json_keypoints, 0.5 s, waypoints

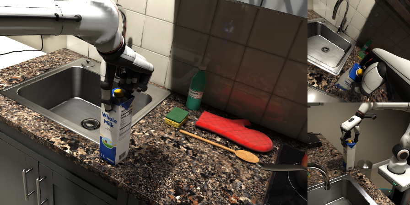R 495 -131 1130, 0 0 -100, 100 -5 0, 39, tips 22 25 176, 22 107 176, 9 63 90, -14 60 80, -31 60 72. Camera -109 -510 1560, 78 35 -51, 48 -86 15
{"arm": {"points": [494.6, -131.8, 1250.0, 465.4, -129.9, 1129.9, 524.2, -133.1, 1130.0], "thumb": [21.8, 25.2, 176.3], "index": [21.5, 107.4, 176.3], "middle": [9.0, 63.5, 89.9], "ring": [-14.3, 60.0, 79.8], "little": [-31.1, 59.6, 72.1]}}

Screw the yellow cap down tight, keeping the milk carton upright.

{"arm": {"points": [498.2, -134.0, 1254.8, 476.5, -132.4, 1134.8, 520.4, -134.7, 1134.9], "thumb": [22.6, 38.4, 174.3], "index": [22.9, 94.0, 173.9], "middle": [9.1, 63.6, 89.9], "ring": [-14.7, 60.4, 79.7], "little": [-30.5, 59.6, 71.9]}}
